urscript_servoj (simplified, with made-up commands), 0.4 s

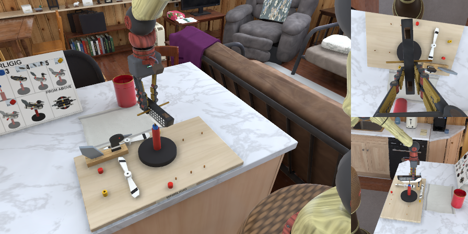R joints -3 22 28 83 0 47 0, 656 35 231, 1 0 -100, -6 100 0, 25. Torso joints 416. Base. Camera 31 328 692, 67 -43 -60, -55 -84 -2
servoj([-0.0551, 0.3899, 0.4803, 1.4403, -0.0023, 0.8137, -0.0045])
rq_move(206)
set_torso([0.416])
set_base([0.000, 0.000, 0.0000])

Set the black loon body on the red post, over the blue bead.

servoj([-0.0554, 0.4029, 0.4879, 1.4374, -0.0033, 0.7977, -0.0034])
rq_move(254)
set_base([0.000, 0.000, -0.0001])
